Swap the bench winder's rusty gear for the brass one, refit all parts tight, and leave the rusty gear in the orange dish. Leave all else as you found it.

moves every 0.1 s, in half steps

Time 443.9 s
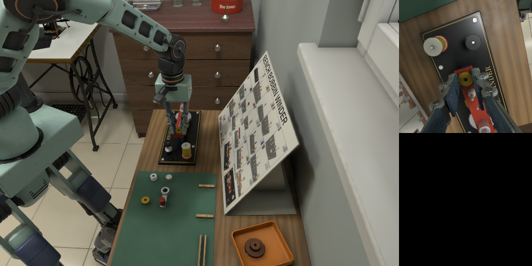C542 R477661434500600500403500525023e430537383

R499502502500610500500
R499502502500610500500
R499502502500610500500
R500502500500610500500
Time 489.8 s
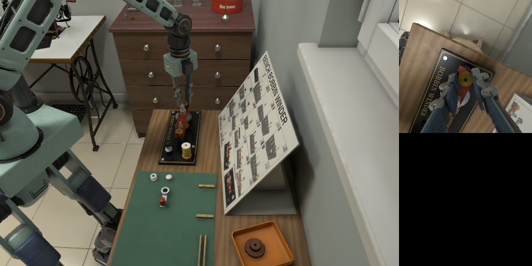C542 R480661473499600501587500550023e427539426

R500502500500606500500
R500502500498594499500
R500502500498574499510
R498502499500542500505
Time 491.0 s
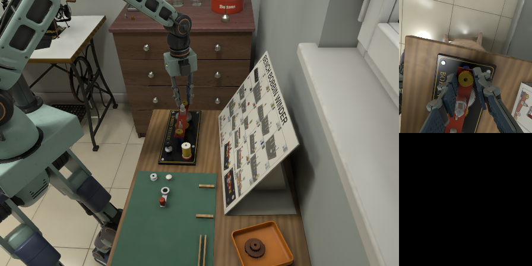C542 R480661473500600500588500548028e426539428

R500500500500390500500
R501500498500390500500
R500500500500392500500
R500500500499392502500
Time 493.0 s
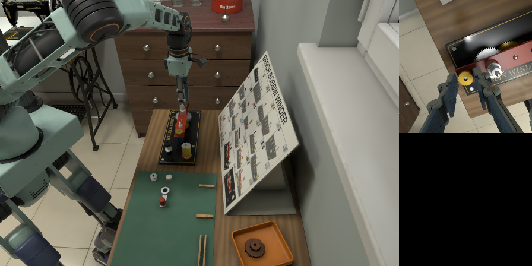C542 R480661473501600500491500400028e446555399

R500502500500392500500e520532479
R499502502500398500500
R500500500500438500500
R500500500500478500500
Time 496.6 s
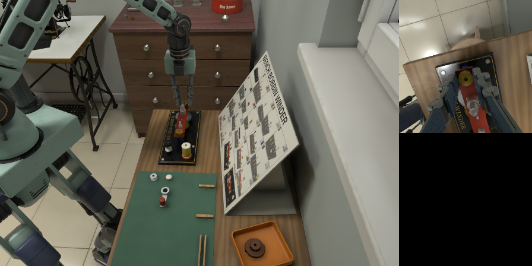C542 R480661472500600501599500489031e423538431

R500500500500514500500
hold
hold
hold
R500500500500454500500
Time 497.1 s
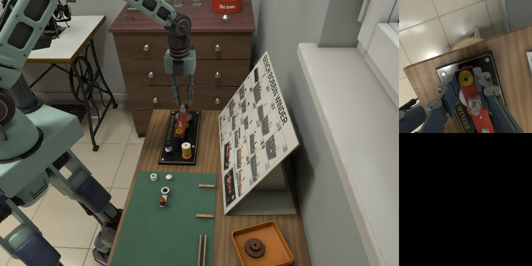C542 R480661473500600501599500487029e423538431

R500500500500408500500
R501500498500394500500
R500500500500392500500
R500500500500392500500
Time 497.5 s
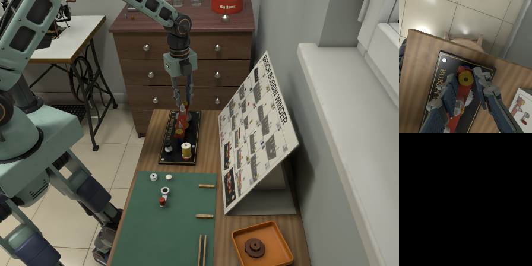C542 R480661473500600500582500558029e427539426

R500500500500392500500
R500500500500392500500
R500500500500392500500
R500500500500392500500
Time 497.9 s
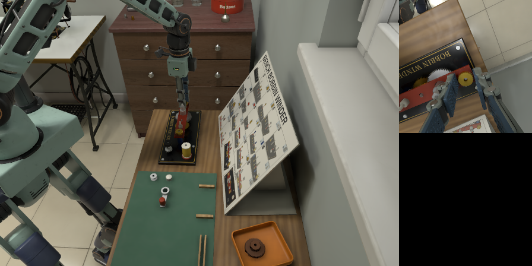C542 R480661473500600500513500599029e430540420

R500500500500392500500e525512468
R500500500499392502500
R500500500499390502500
R500500500500392500500
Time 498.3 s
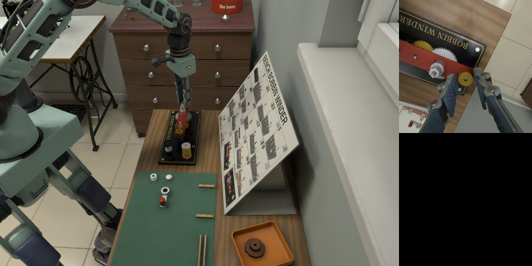C542 R480661473500600500436500577029e436543414

R500500500502394501500
R500500500502392501500
R500500500500392500500
R500500500500392500500
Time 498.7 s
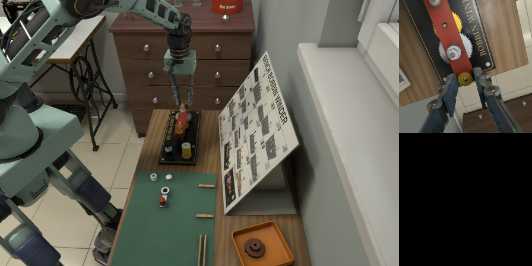C542 R480661473500600500400500506029e440547408

R500500500500392500500e522524471
R502500501500392500500
R500500500500392500500
R500500500500392500500
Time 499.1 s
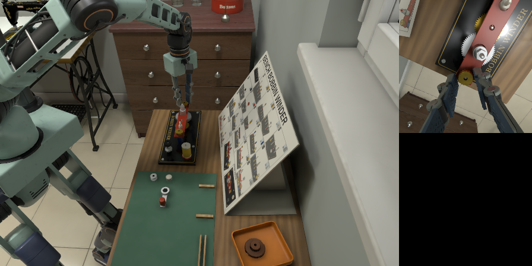C542 R480661473500600500428500431029e444552403

R500500500500392500500
R500500500500392500500e520530474
R500500500500392500500
R500502500500392500500
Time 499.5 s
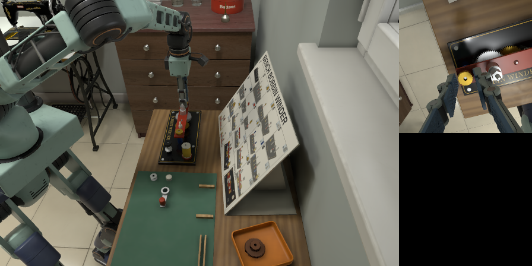C542 R480661472500600500501500400029e448558397

R499500502500400500500
R500500500500438500500
R500500500500476500500
hold
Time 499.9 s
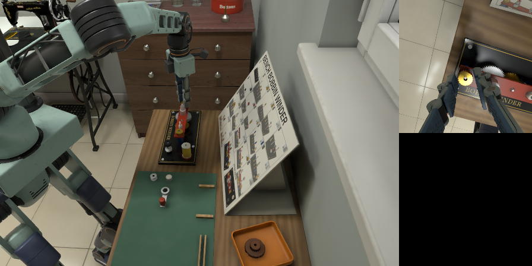C542 R480661473500600500548500412029e450561395

hold
R500500500500510500484
R500500500500524500500
R500500500500556500500e495490506
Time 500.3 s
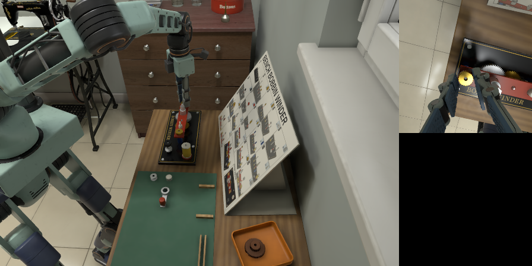C542 R480661473500600500541500409024e449560396

R498500499500590500500
R498500499500608500500
R498500499500610500500
R498500499500610500500
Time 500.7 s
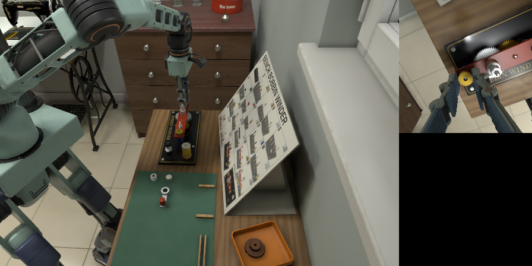C542 R480661473500600500468500405023e446555400

R498500499500610500500e483478520
R497500501500610500500
R499500502500610500500
R499500502500610500500
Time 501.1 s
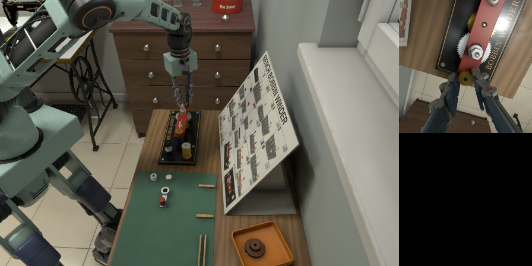C542 R480661472500600500408500460023e442550405

R499500502500610500500
R499500502500610500500
R499500502500608500500e484484523
R500500500500610500500
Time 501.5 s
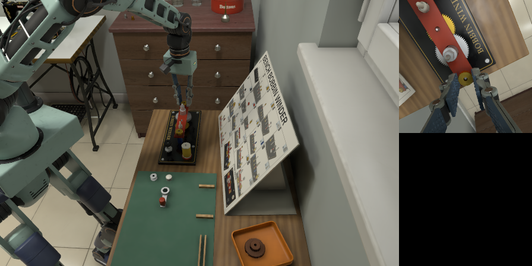C542 R480661472500600500405500531023e438545410

R500500500500610500500
R500500500500610500500
R500500500500608500500
R500500500500608500500
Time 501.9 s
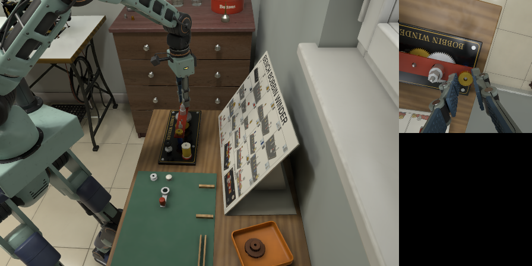C542 R480661473500600500469500595023e433542417

R500500500500610500500
R500500500500610500500
R500500500500604500500
R500500500500582500500
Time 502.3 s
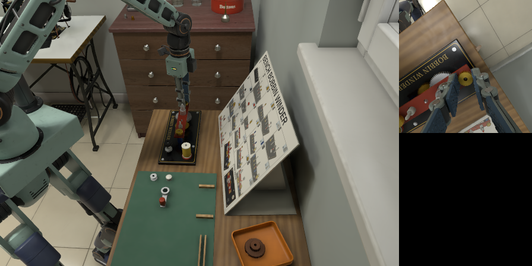C542 R480661473500600501548500588023e429540423

R500500500500560500500
R500500500500548500500e496498507
R500500500500544500500
R500500500500496500500
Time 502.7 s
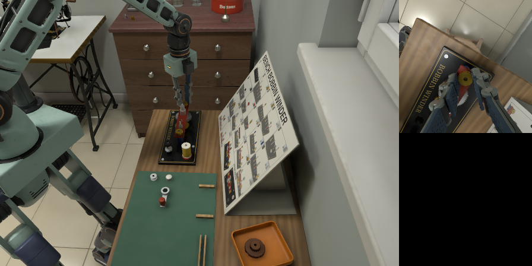C542 R480661473500600501578500563023e427539425

hold
hold
hold
hold
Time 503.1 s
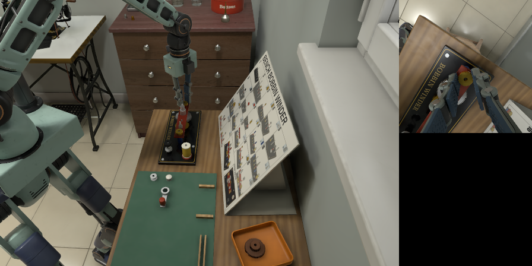C542 R480661473500600501572500570023e428539425

R500500500500522500500
R500500500500546500500
R500500500500550500500
R500500500500540500500
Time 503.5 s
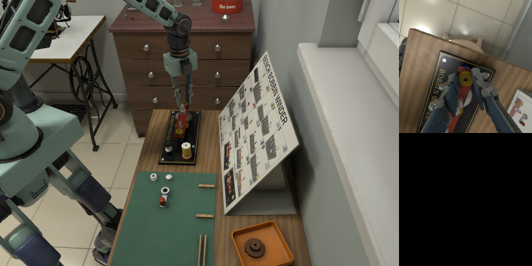C542 R480661473500600501588500548024e426539426

R501500498500524500500
R500500500500510500500
hold
hold
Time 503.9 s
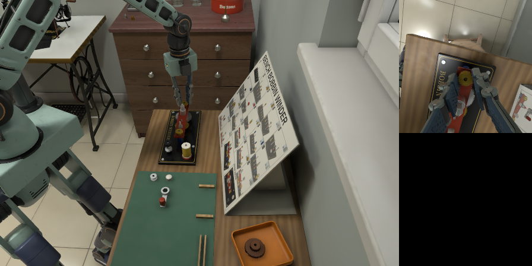C542 R480661473500600501591500542024e426539427

R500500500500502500510
hold
hold
hold
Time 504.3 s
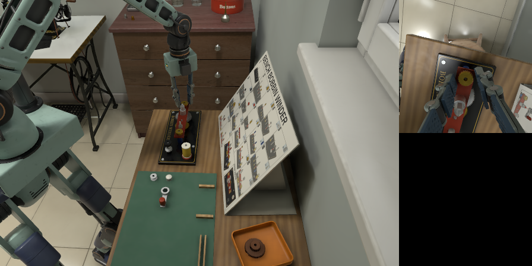C542 R480661473500600501591500541034e426539427

R500494500
R500484500
R498464495500504500500
R496442482500510500497
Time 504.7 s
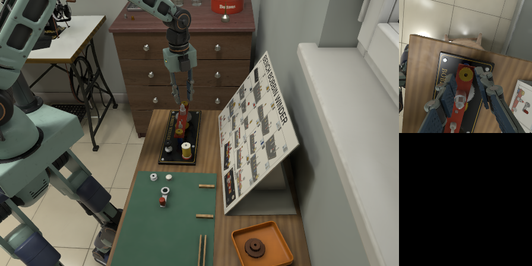C542 R480657472500600501592500540034e424537426

R489438461500516500500
R480452434499516502500
R476474416499516502500
R473498408499516502500
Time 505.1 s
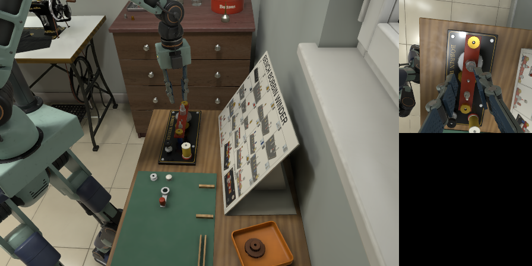C542 R476647457500600501596500528031e416528418

R473512405499516502500
R474518406497516501500
R473520405498516499500
R473520408500516500500
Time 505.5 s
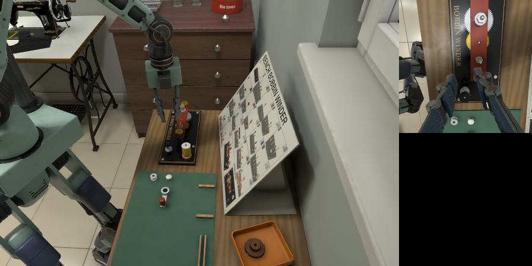C542 R471650438500600501599500517031e410523410

R473518408499516502500
R473520408499516502500
R473520408500516500500
R473520405498516499500
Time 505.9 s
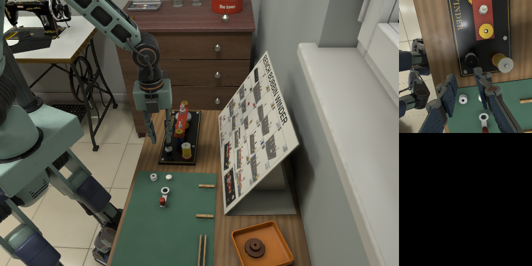C542 R464655415500600501600500503031e406520404

R474526410497516501500
R476538416499518502500
R481548432499514502500
R486552457
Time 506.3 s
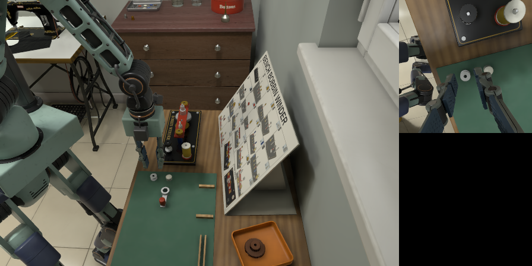C542 R460663400500600501600500493031e409521398

R493540478
R497518492
hold
hold
